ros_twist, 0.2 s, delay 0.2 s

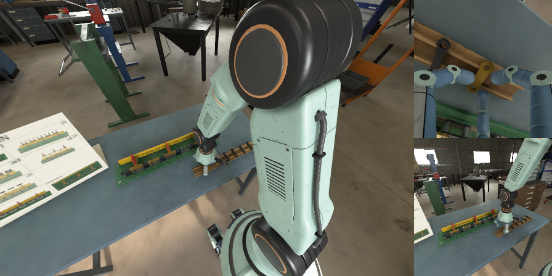R 319 31 19, 0 0 -100, 1 100 0, 27, tips 0 -22 133, 18 11 133, -19 11 133. Base. Head -28 52. Camera 40 175 642, 54 -29 -79, -47 -88 0

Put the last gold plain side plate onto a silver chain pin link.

twist: {linear: {x: 0.000, y: 0.000, z: 0.000}, angular: {x: 0.00, y: 0.00, z: 0.00}}
gripper: {position: 0.025}
thumb: {thumb_x: 0.000, thumb_y: 0.014, thumb_z: 0.001}
index: {index_x: -0.012, index_y: -0.008, index_z: 0.000}
middle: {middle_x: 0.010, middle_y: -0.008, middle_z: 0.000}
cmd_vel: {linear: {x: 0.000, y: 0.000}, angular: {z: 0.00}}
head: {pan: 0.00, tilt: 0.00}
